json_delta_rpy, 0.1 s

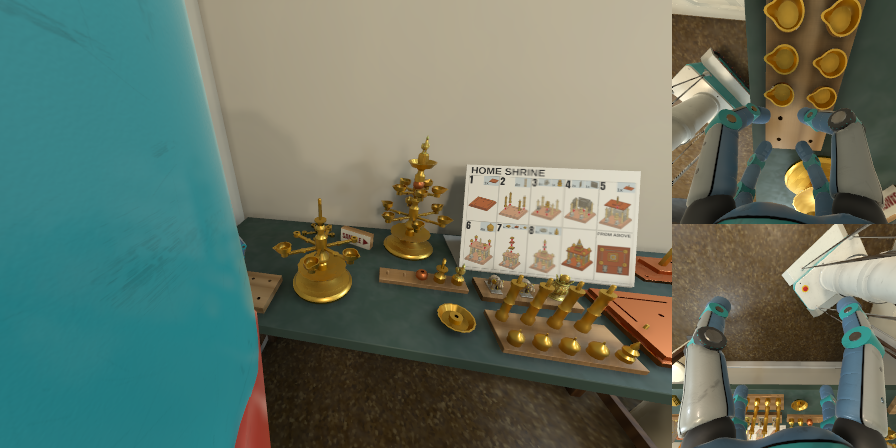R 275 -151 251, 0 0 -100, -8 100 0, 126, tips 0 -73 123, 72 0 123, 0 72 123, -72 0 123. L 100 551 98, 0 -1 -100, -16 99 -1, 42, tips 0 28 123, 27 0 123, 0 -28 124, -27 0 123. Base. Head 60 28. Camera 121 79 421, 44 76 -47, 87 -50 0

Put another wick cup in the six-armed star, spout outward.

{"left": {"position": {"x": -3.4, "y": 2.0, "z": -6.2}, "rotation": {"roll": 0.2, "pitch": 0.4, "yaw": -0.9}, "grip": 0.34}}
